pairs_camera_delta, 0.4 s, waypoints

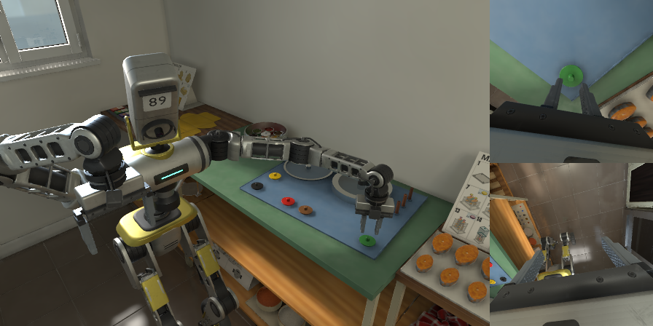R -242 138 669, 4 87 49, -76 34 -55, 110. L 414 221 1119, 4 87 49, 97 9 -23, 34. Base. Camera 1641, -4 -87 -49

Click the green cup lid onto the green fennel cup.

L: position x=+1 y=+29 z=+18 rotation rx=-0.5 ry=-0.1 rz=+0.2 | base forward=+0 left=+0 turn_left=+0.0
